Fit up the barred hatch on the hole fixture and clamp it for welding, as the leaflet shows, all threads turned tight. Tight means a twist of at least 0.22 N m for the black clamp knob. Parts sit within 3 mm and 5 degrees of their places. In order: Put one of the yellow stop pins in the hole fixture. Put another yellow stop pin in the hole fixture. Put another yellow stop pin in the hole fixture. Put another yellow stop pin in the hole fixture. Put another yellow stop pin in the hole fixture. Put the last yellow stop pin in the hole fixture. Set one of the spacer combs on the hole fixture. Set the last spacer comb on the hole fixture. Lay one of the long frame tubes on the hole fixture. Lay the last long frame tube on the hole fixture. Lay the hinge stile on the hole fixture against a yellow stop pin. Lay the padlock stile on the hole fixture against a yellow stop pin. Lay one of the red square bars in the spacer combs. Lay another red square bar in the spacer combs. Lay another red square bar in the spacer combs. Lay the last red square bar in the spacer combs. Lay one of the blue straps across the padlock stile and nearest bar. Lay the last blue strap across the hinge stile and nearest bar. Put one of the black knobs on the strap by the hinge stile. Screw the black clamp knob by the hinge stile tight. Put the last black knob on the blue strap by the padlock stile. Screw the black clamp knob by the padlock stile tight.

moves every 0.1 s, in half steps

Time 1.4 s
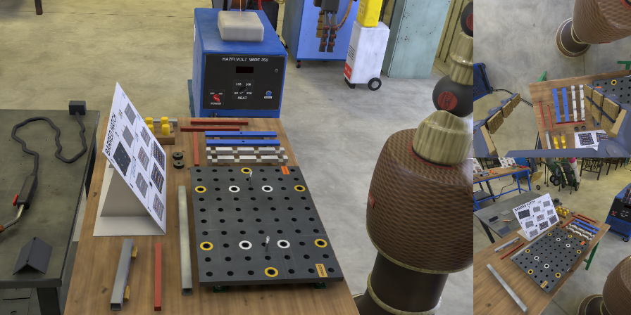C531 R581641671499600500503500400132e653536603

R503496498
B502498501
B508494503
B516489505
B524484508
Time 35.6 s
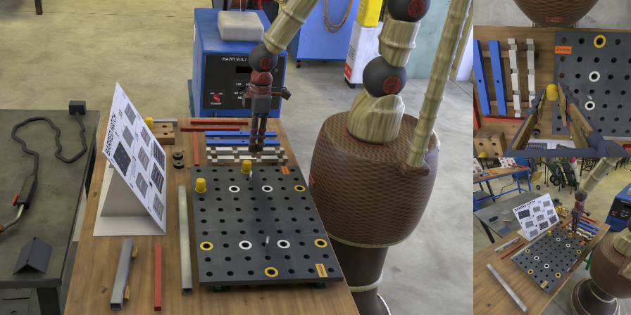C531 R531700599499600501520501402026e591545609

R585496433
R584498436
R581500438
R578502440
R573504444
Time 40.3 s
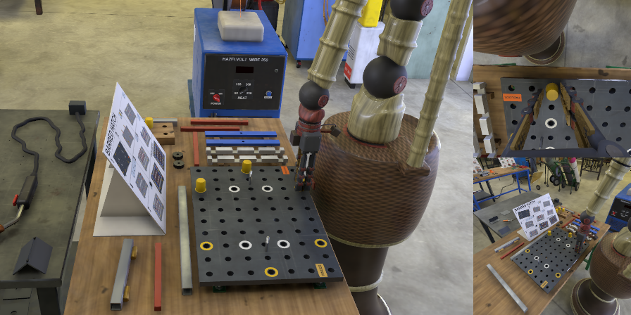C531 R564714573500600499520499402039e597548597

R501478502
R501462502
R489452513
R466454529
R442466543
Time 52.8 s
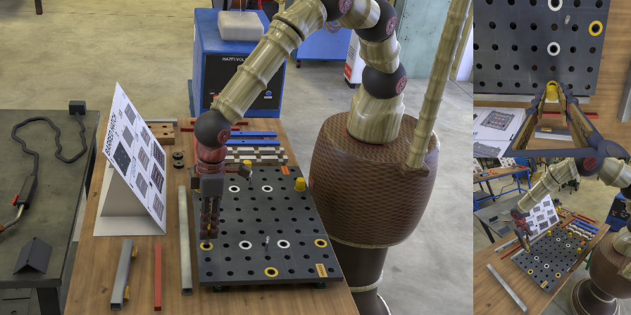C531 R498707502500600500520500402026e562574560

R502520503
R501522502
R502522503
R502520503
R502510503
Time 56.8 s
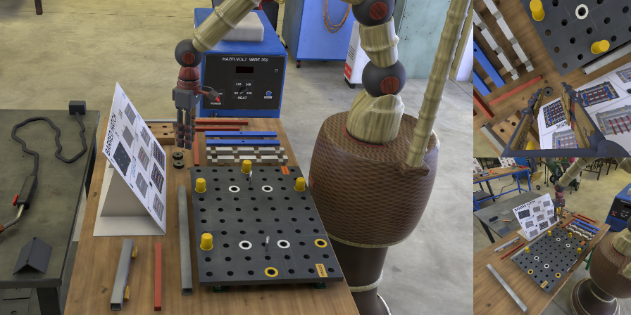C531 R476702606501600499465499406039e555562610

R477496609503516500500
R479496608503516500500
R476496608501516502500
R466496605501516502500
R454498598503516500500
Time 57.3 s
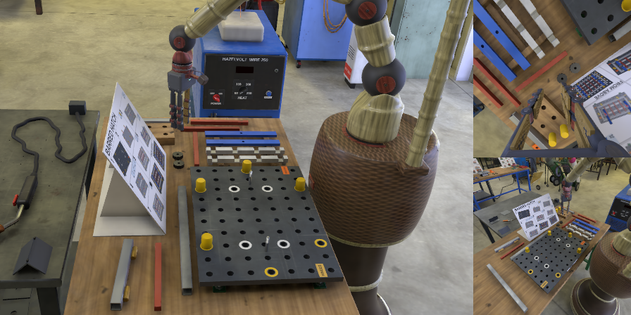C531 R468702635500600499451499413039e550566624

R434498583503514500500
R417498566503510500500
R403498539503506500500
R396498515501504502500
R396500495
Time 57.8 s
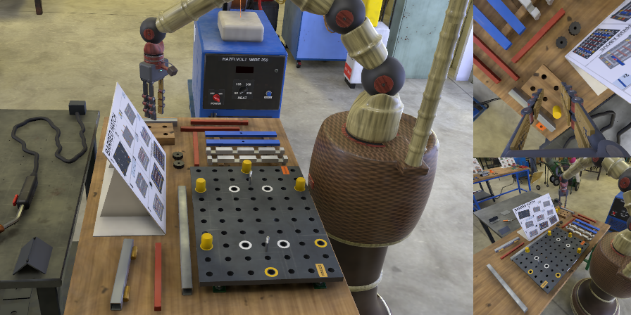C531 R442702648501600499445500417039e536581631

R405504486
R424514485
R445524488
R473520492
R492510496
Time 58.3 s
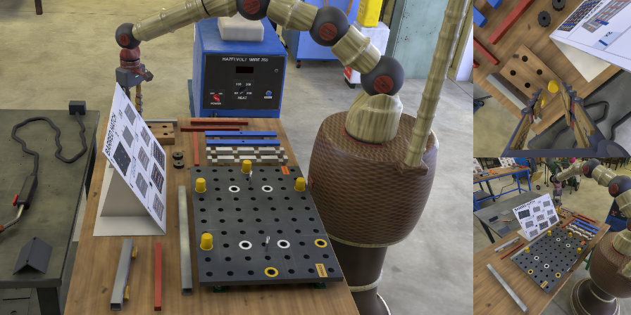C531 R426708646501600500445500417039e524598631

hold
R503498498501500502500
hold
hold
hold
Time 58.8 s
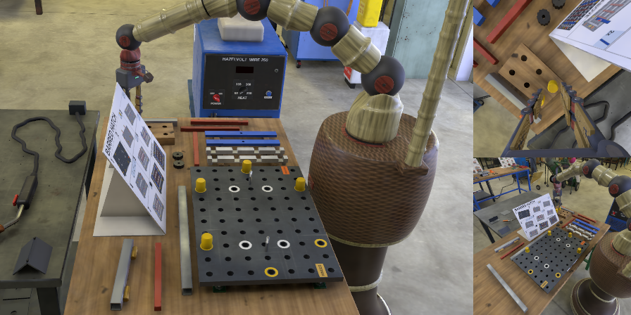C531 R426708646500600500445500417039e524598631

R503494498
R505494494
R504496492
hold
hold
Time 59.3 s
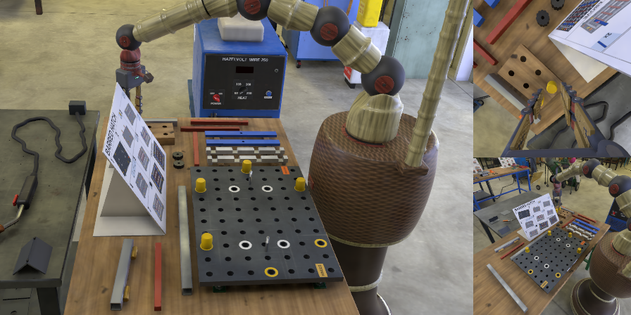C531 R426708645500600500445500417039e524598630

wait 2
R503498498
R503504498
R503518498
R502530499
R502536499
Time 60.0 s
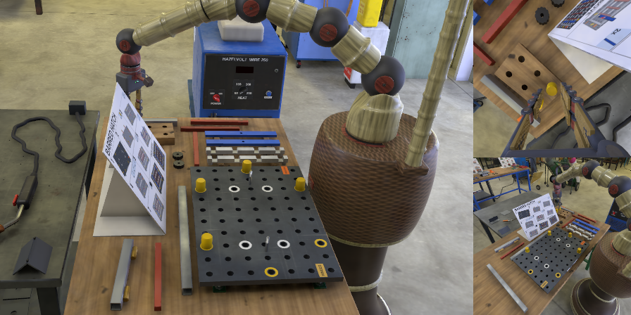C531 R426712645500600500445500417039e523601630

R502532499
R503522498
R503508498
R503500498
hold
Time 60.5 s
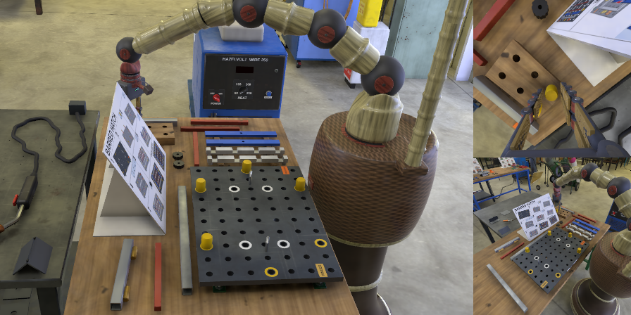C531 R426718645500600500445500417039e522604631

R503496498500500500462
hold
hold
hold
hold
hold
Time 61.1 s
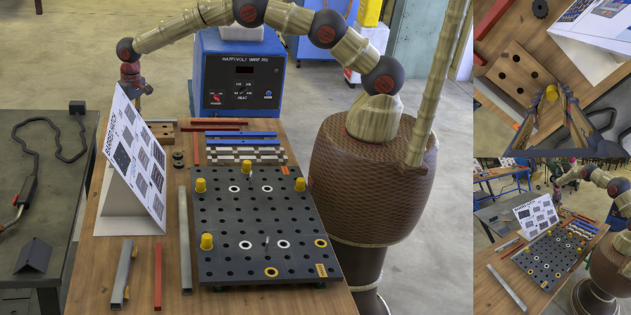C531 R426718645500600500445500417027e521604631

hold
R502496499
hold
hold
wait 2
R502492499
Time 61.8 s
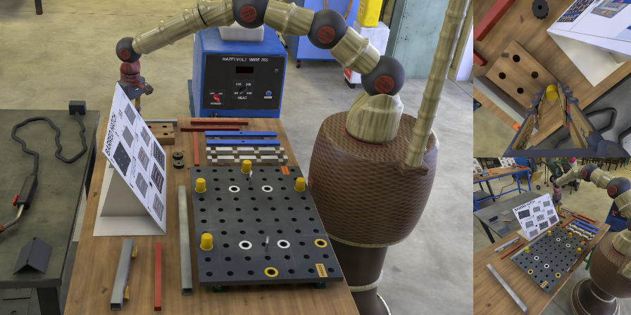C531 R426718645501600500445500417026e521604631

R502484499
R503462498
R503436498
R508410494
R512398489
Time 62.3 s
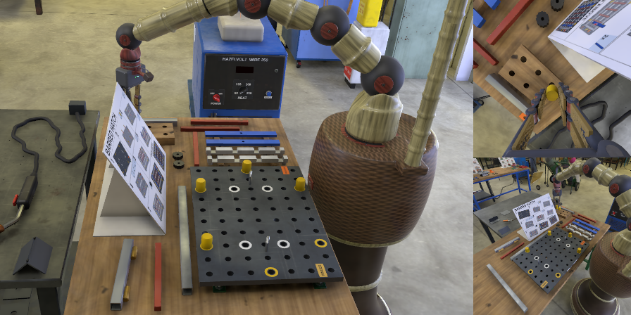C531 R427704644500600500445500417026e524597630

R521394478
R532398465
R546412450
R558428440
R566448431
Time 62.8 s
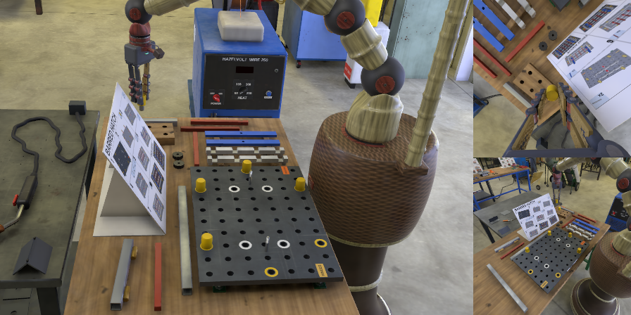C531 R438681633499600500445500417026e536577624

R572466422
R574482421
R576490420
R576494420
R574496421
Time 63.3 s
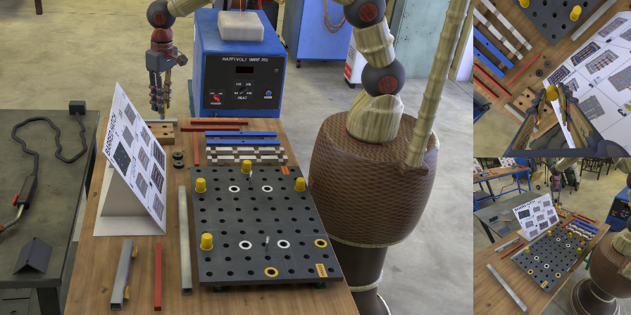C531 R457678611500600500445500417026e551562614

R574496421
R573496419
R573496419
R570496419
R570496419
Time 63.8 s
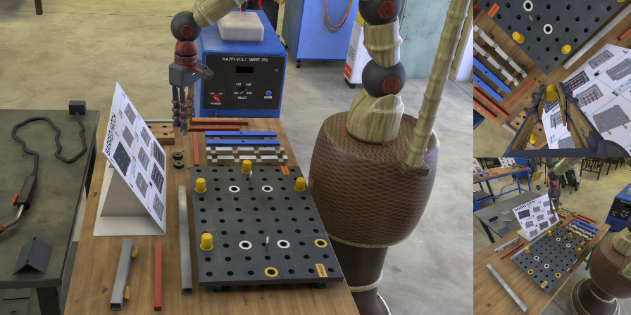C531 R477679588500600500445500417026e564554605

R567496418
R564496418
R564496418
R563496416
R562496415
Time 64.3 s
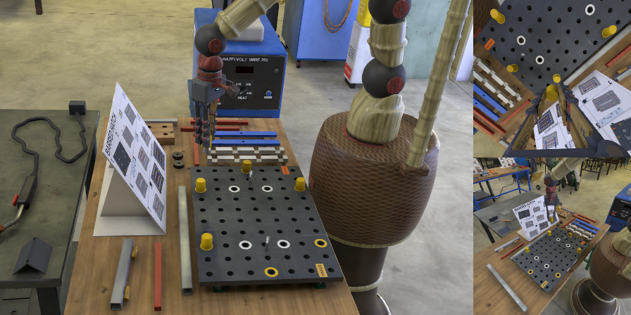C531 R494679565500600500445500417026e575549597

R559496414
R558494412
R557494411
R557496411500502500500
R554498410
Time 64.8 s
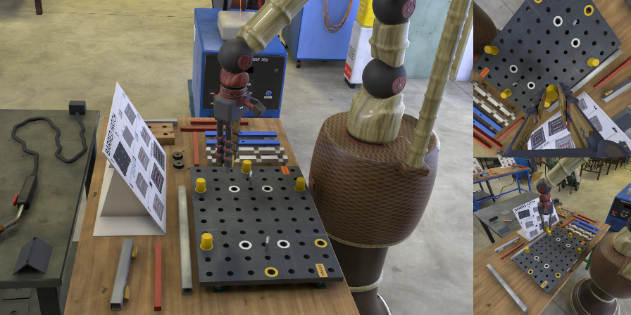C531 R510678540500600501444501417026e582548588

R553496409
R550496408
R549496407
R546496406
R546496406
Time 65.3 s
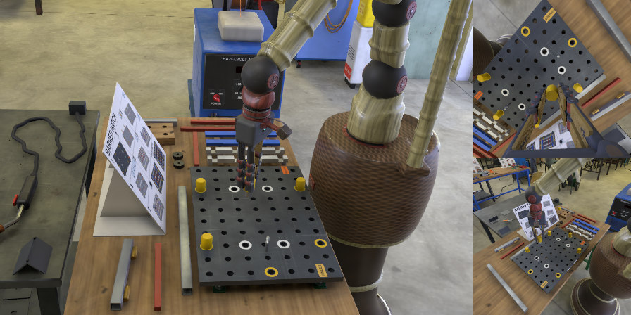C531 R524679514500600501444501417026e585550577

R545500407
R543504408
R540514415
R538526422
R530542432
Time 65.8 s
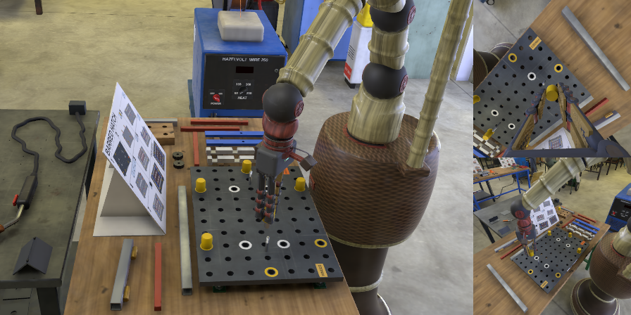C531 R535684490500600501444501417026e586556564

R527552444
R521562461
R513566474
R508562487
R504550495
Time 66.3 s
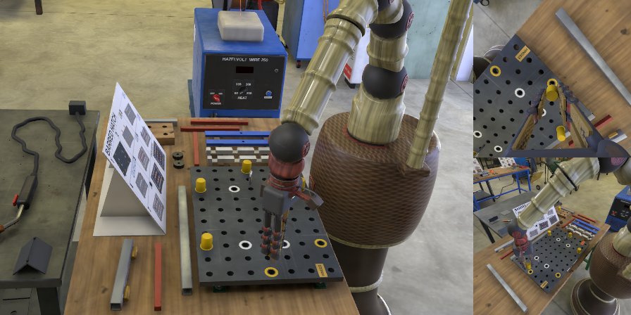C531 R539701481501600501444501417026e583566552

R503530500
R502512503
R501500502
hold
Re494498487
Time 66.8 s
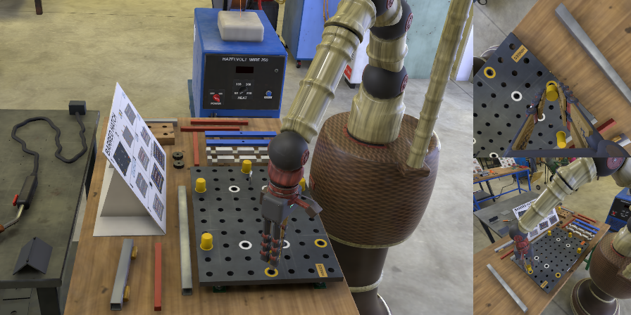C531 R539705481500600500444500417026e582568550

hold
hold
hold
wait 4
R502498503
R502502503498500501500
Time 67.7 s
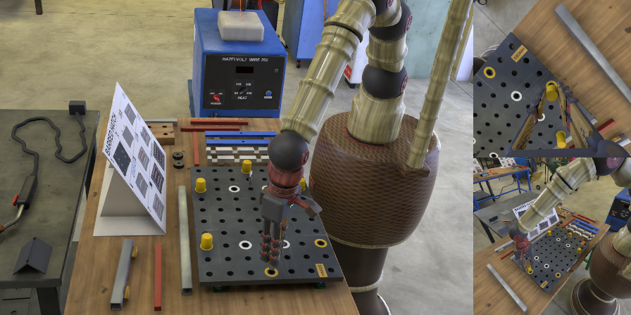C531 R539705481500600500444500417026e582568550

R502508503
R502514503
R502518503
R501520502
R501522502
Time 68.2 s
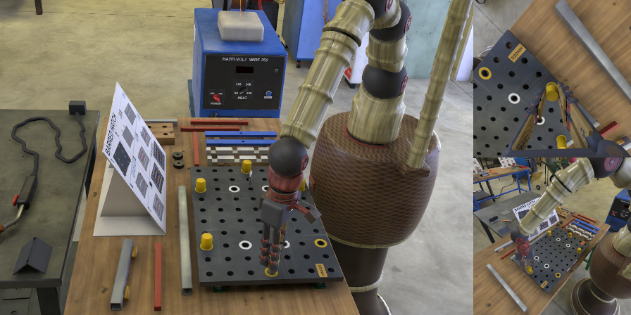C531 R539709481500600500444500417026e581570549

R502532503
R502534503
R502538503
R504536502500500500500
hold
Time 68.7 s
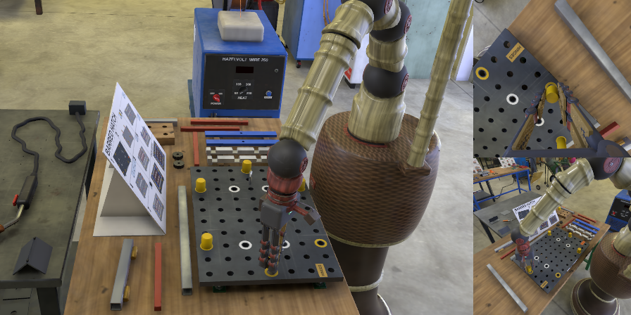C531 R539710481500600499444499417027e580571547

hold
hold
R503522505
R503516505
R503504505
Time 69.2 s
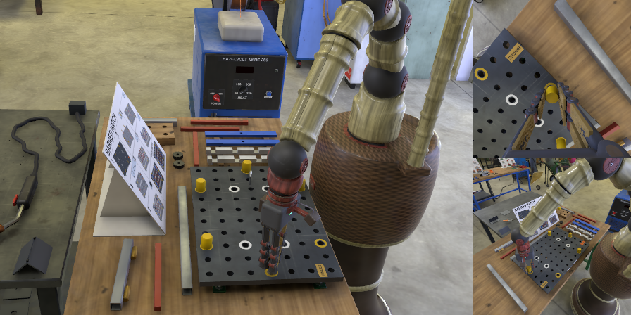C531 R539711481500600499444499417026e580571547

R505490507
R505474507
R505462507
R503466505
R502480503
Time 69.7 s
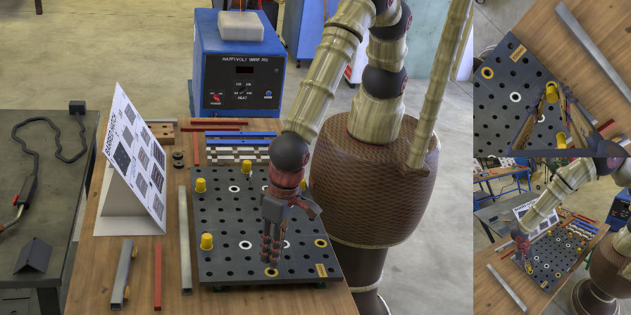C531 R539706481500600499444499417026e582567550

hold
hold
R501496502
hold
hold
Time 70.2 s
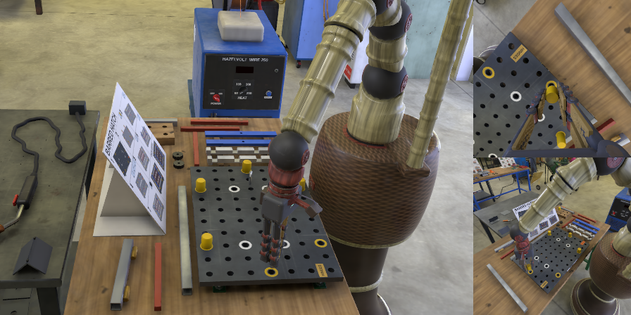C531 R539705481500600499444499417026e582567550

hold
R501496504
R500496507
hold
hold
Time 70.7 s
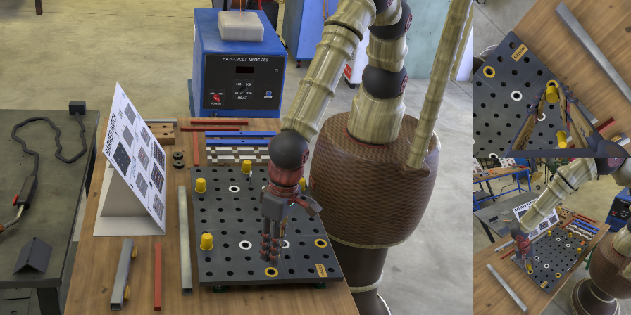C531 R539705482500600499444499417026e582567551

hold
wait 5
R502498503
R504504502501500502500
R504512502502500503500
R503520500502500503500
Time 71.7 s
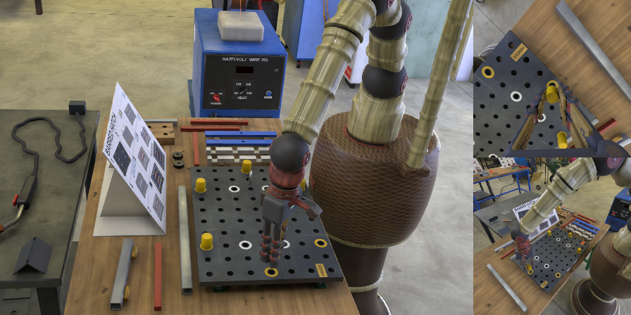C531 R539707482499600500444499417026e582568550

R501524502
R501524502
R502524503
R502522503
R502514503
